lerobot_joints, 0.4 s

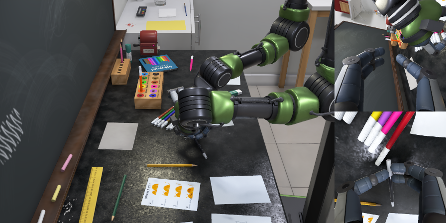R joints -46 -2 93 -15 -55 -156, 390 72 11, -3 -1 -100, -89 -45 3, 2, tips 0 -11 128, 12 9 130, -12 9 130. L joints 21 -10 110 41 -102 -78, 440 137 185, 36 -92 -17, -18 11 -98, 22, tips 0 20 145, 12 -19 146, -12 -19 147. Torso joints 657. Base. Camera 326 1044 734, 13 -83 -54, -99 -14 -2
{"right_j1.pos": -46.3, "right_j2.pos": -2.3, "right_j3.pos": 92.6, "right_j4.pos": -14.9, "right_j5.pos": -54.6, "right_j6.pos": -155.5, "right_grip.pos": 2, "right_thumb_x.pos": 0.0, "right_thumb_y.pos": -10.7, "right_thumb_z.pos": 128.5, "right_index_x.pos": 11.5, "right_index_y.pos": 9.1, "right_index_z.pos": 130.0, "right_middle_x.pos": -11.5, "right_middle_y.pos": 8.7, "right_middle_z.pos": 130.2, "left_j1.pos": 21.1, "left_j2.pos": -10.5, "left_j3.pos": 110.1, "left_j4.pos": 41.1, "left_j5.pos": -101.8, "left_j6.pos": -78.0, "left_grip.pos": 18, "left_thumb_x.pos": 0.0, "left_thumb_y.pos": 20.5, "left_thumb_z.pos": 145.2, "left_index_x.pos": 11.5, "left_index_y.pos": -18.8, "left_index_z.pos": 146.2, "left_middle_x.pos": -11.5, "left_middle_y.pos": -18.7, "left_middle_z.pos": 146.6, "t1.pos": 657.2, "forward.pos": 0.0, "left.pos": 0.0, "turn_left.pos": 0.0}

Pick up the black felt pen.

{"right_j1.pos": -38.7, "right_j2.pos": -2.5, "right_j3.pos": 99.8, "right_j4.pos": -10.3, "right_j5.pos": -61.5, "right_j6.pos": -145.2, "right_grip.pos": 0, "right_thumb_x.pos": 0.0, "right_thumb_y.pos": -8.0, "right_thumb_z.pos": 127.4, "right_index_x.pos": 11.5, "right_index_y.pos": 8.1, "right_index_z.pos": 129.2, "right_middle_x.pos": -11.5, "right_middle_y.pos": 7.2, "right_middle_z.pos": 129.3, "left_j1.pos": 21.1, "left_j2.pos": -10.5, "left_j3.pos": 110.0, "left_j4.pos": 41.1, "left_j5.pos": -101.7, "left_j6.pos": -78.0, "left_grip.pos": 18, "left_thumb_x.pos": 0.0, "left_thumb_y.pos": 20.2, "left_thumb_z.pos": 145.4, "left_index_x.pos": 11.5, "left_index_y.pos": -18.6, "left_index_z.pos": 145.9, "left_middle_x.pos": -11.5, "left_middle_y.pos": -17.9, "left_middle_z.pos": 146.5, "t1.pos": 657.4, "forward.pos": 0.1, "left.pos": 0.0, "turn_left.pos": 0.0}
